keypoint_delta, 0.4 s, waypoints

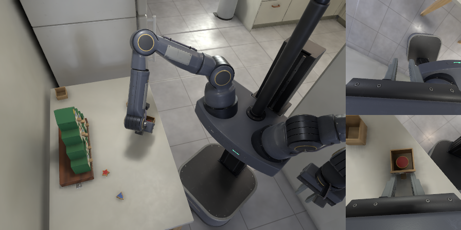R -72 982 659, 14 87 48, 96 0 -28, 30. L 464 718 245, 0 100 0, -68 0 74, 25. Base. Camera 1012, 5 80 60, 100 -7 0

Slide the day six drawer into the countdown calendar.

R500514501500500499500500499 L500500500 B500500500
